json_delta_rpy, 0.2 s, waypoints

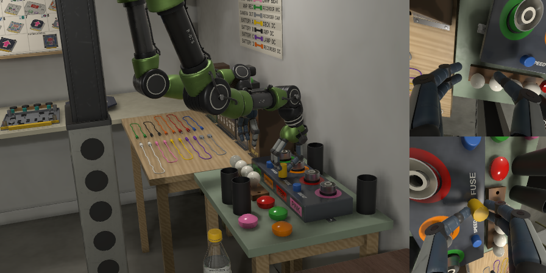R 491 -2 97, -34 -2 -94, -94 -6 34, 22, tips 0 -20 145, 12 19 146, -12 19 146. L 456 228 127, 0 0 -100, 11 -99 0, 57, tips 0 37 146, 12 -36 146, -12 -36 147. Base. Camera -149 -1471 713, 24 92 -30, 96 -27 -6

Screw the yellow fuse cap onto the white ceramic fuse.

{"right": {"position": {"x": -0.5, "y": 0.2, "z": -0.7}, "rotation": {"roll": 0.0, "pitch": 0.1, "yaw": -11.2}, "grip": 0.05, "thumb": {"thumb_x": 0.0, "thumb_y": 9.2, "thumb_z": -3.1}, "index": {"index_x": 0.0, "index_y": -5.6, "index_z": -1.6}, "middle": {"middle_x": 0.0, "middle_y": -5.6, "middle_z": -2.2}}, "left": {"position": {"x": -0.1, "y": 0.0, "z": 0.0}, "thumb": {"thumb_x": 0.0, "thumb_y": 0.3, "thumb_z": 0.0}, "index": {"index_x": 0.0, "index_y": -0.4, "index_z": 0.0}, "middle": {"middle_x": 0.0, "middle_y": 0.5, "middle_z": 0.0}}, "base": {"forward": -0.1, "left": 0.0, "turn_left": 0.0}}
